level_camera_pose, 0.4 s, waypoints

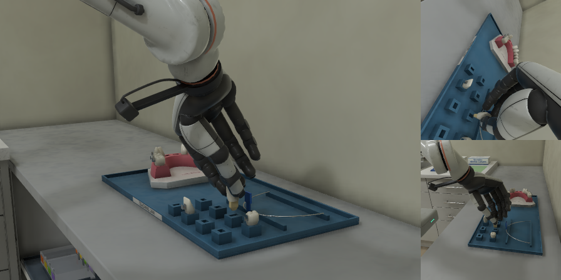R 27 227 823, 46 88 10, -31 5 95, 7, tips 21 51 176, 30 83 178, 6 76 177, -17 75 173, -39 77 155. Base. Camera 1159, 0 19 98, 100 2 0
R507557456546588510469505595007t500500500i500500500m500500500r500500500l500500500 B500500500

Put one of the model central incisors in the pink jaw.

R507552456546588510469505595000t501504499i500497499r500501500
